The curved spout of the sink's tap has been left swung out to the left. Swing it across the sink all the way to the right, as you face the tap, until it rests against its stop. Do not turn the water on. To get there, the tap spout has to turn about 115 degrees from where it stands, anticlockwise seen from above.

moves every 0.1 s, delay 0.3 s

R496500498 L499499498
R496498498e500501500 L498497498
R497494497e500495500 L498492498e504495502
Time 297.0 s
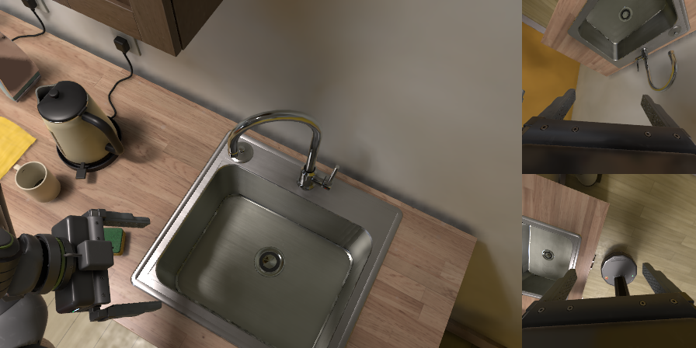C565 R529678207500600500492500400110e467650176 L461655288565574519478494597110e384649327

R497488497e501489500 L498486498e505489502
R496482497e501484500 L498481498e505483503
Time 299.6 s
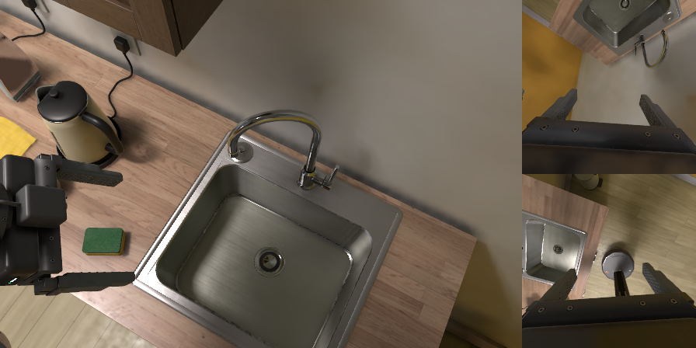C565 R528638207500600500491500400110e468610176 L465616288563576515476501597083e385608327

L543520502476491508500
L544528503475490509500
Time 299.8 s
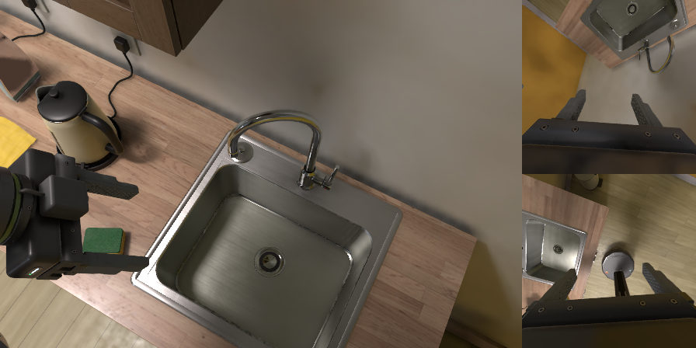C565 R529638207500600500491500400110e468610176 L472618289558581507471513595065e391608328

L542534504475489509500
L539539504475488508500
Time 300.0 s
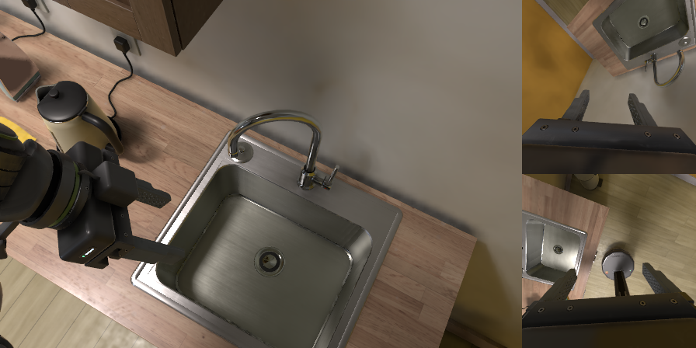C565 R529638207500600500491500400110e468611176 L480622290554584498465524591065e397608329

L535544503475488508500
L530548502475487508500
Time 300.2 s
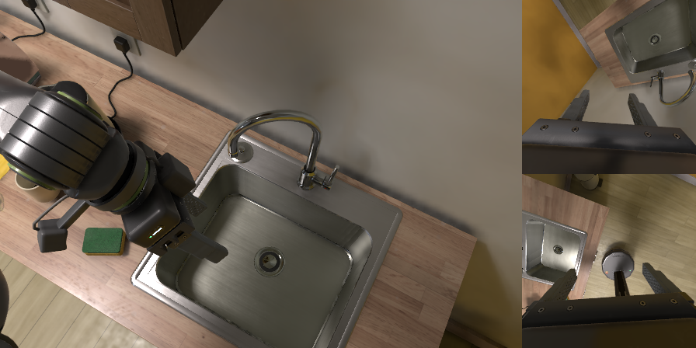C565 R529638207500600500491500400110e468611176 L492632291547587482453541578065e404610330

L526550502476486507500e517527510
Re498499501 L522551501476485507500
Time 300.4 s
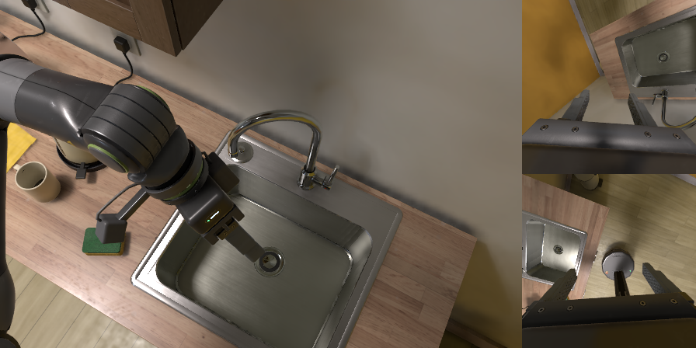C565 R529638207500600500491500400110e468610176 L499640292544586473446549568065e410616333

L517551501476484506500e507525507
L512549501477484505500e501510502
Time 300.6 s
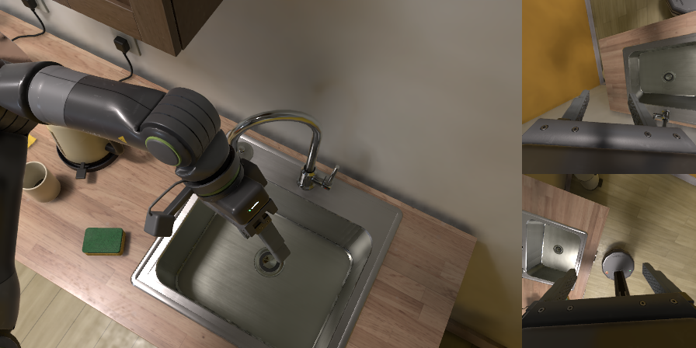C565 R529638208500600500492500400110e468611176 L506651292542582461436557551065e414622335

L508545503478483504500e499517503
L505542504478481504500e497526506
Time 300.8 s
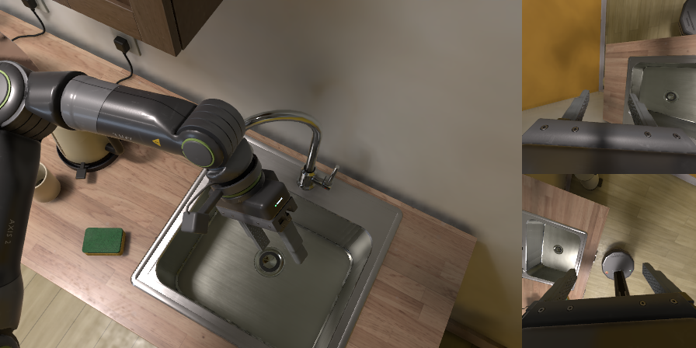C565 R529638207500600500492500400110e467609176 L512666293543574449426561527065e416628337

L504540505479480503500e494534508
Re499500501 L502536507480479503500e491533507
